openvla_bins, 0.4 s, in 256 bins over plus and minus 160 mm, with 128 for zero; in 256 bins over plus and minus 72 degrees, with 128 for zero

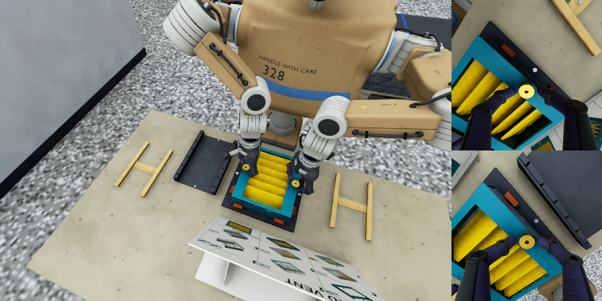R 70 56 767, 0 57 83, -42 -75 52, 33, tips 0 -25 146, 0 24 146. L 230 108 731, 0 57 82, 41 75 -52, 33, tips 0 25 145, 0 -25 147. Base. Camera 740, -1 -57 -82

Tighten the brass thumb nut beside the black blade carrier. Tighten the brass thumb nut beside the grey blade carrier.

127 128 128 127 77 53 67 128 128 128 128 128 128 128 128 128 128 76 53 67 128 128 128 128 128 128 128 128 128
